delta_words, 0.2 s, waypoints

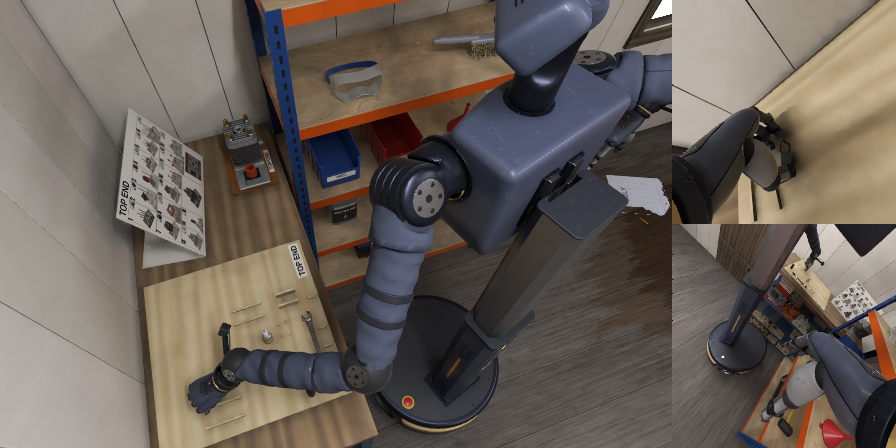R 694 894 791, 0 100 0, -88 0 -47, 96, tips 15 -12 123, 21 106 124, 4 106 125, -13 107 122, -28 104 102. L -354 1130 236, -1 100 -1, 95 1 32, 7, tips 18 -30 107, 18 -61 108, 6 -43 70, -10 -40 62, -21 -39 57. Base. Camera 1135, -3 83 55, 100 4 0

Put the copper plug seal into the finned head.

R left 1t500500500i500500500m500500500r500500500 L up 1 near 1 tipaway 0 close 7t500498499i500504498m500500499r500500499l501499498 B500500500
